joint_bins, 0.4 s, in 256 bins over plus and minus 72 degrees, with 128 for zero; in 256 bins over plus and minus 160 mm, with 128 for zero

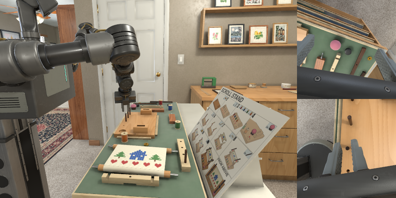R joints 101 -5 -108 100 -40 2 -79, 407 168 115, -6 49 -87, 99 12 0, 18. L joints -4 125 3 128 -65 26 136, 336 488 243, 0 0 -100, 0 100 0, 110. Torso joints 712. Base. Camera 490 -741 399, 5 97 -24, 100 -6 -1

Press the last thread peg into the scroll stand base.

133 144 125 131 125 138 118 65 128 128 128 128 128 128 128 255 128 128 128 128
